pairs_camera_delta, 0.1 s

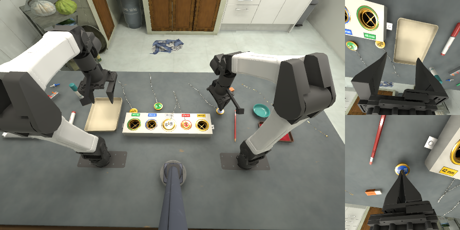R 233 -29 698, 0 51 86, -88 40 -24, 2. L -289 -57 600, 0 52 86, -100 -1 1, 75. Camera 629, 0 -51 -86

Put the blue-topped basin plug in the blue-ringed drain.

R: position x=-18 y=-23 z=-23 rotation rx=+0.7 ry=+3.2 rz=+5.9 grip=-2 | L: position x=+0 y=+0 z=+0 rotation rx=-0.1 ry=+0.0 rz=+0.0
